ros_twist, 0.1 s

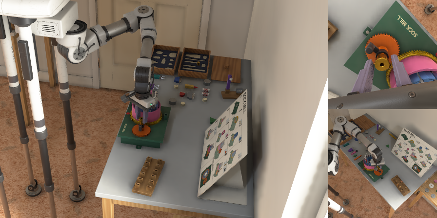R 568 -105 124, 0 0 -100, -82 57 0, 33. Base. Camera 841 -1561 1272, -10 80 -59, 99 16 5

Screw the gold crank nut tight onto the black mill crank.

twist: {linear: {x: 0.000, y: 0.000, z: 0.000}, angular: {x: 0.00, y: 0.00, z: 0.00}}
gripper: {position: 0.000}
cmd_vel: {linear: {x: 0.000, y: 0.000}, angular: {z: 0.00}}
